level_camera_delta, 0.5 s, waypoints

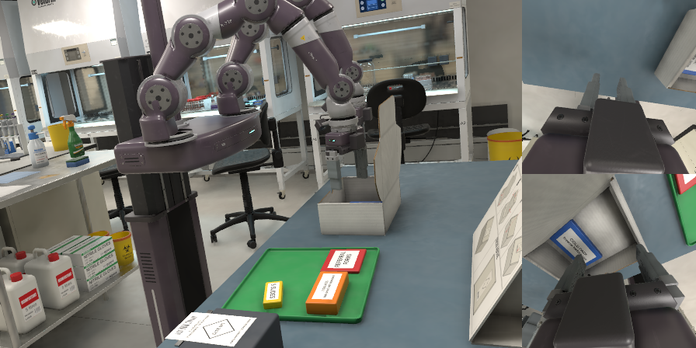R 171 339 1238, 0 100 0, -72 0 -69, 94. L 255 327 1553, 1 100 0, -40 0 -91, 34. Base. Camera 461, -3 23 97, 99 14 0

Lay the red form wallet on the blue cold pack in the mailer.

R430502370500572501500 L500500500500500500500
